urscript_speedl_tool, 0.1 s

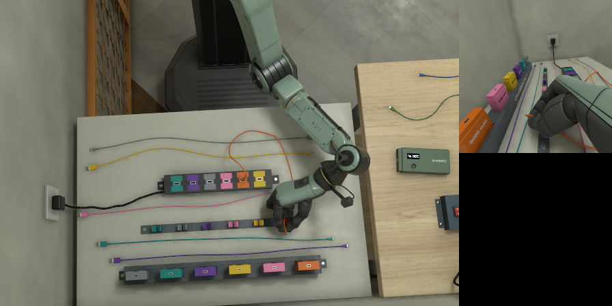R 155 1373 75, -13 72 -68, -99 -6 13, 0, tips 19 48 148, 22 66 150, 8 54 76, -15 60 107. Base. Camera 2269, 0 98 20, 100 0 0

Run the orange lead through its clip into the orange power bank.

speedl(in_tool([-0.029, -0.006, 0.041, 0.00, 0.00, 0.00]), a=5)
rq_move(255)
set_thumb([0.000, 0.000, 0.000])
set_index([0.000, 0.000, 0.000])
set_middle([0.000, 0.000, 0.000])
set_ring([0.000, 0.000, 0.000])
set_base([0.000, 0.000, 0.00])
